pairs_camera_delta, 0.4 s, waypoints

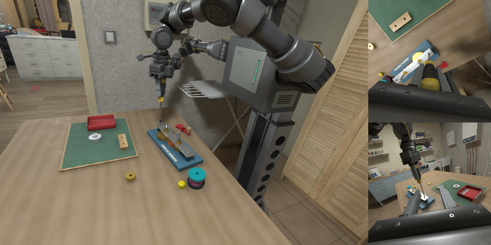R -133 -238 948, -15 49 -86, -99 -14 9, 46. L -99 -129 767, -8 88 47, 35 -42 84, 29. Base. Camera 462, 8 -88 -47

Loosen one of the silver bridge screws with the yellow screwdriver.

R: position x=+1 y=+0 z=+0 | L: position x=+3 y=-1 z=-1 rotation rx=-4.0 ry=+45.1 rz=+24.2 grip=-28 | base forward=+0 left=+0 turn_left=+0.0
